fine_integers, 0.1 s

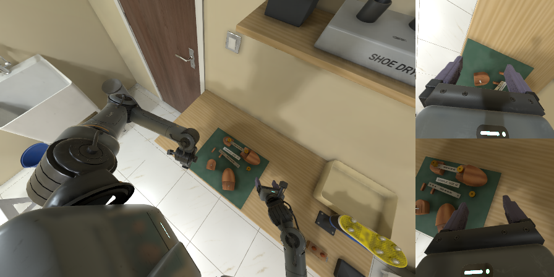R 489 -77 148, 52 44 -73, 63 -77 -1, 78. L 272 282 134, 16 16 -97, 87 45 22, 94. Base. Camera 198 46 904, 26 32 -91, 77 -64 0
48875,-7700,14835,-25538,-9088,-9985,7800,27201,28189,13438,15878,26259,3446,9400,0,0,0

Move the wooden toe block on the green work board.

48801,-7766,14335,-25661,-8879,-10034,7800,28102,25678,12626,17648,25161,4143,9400,-1,9,2
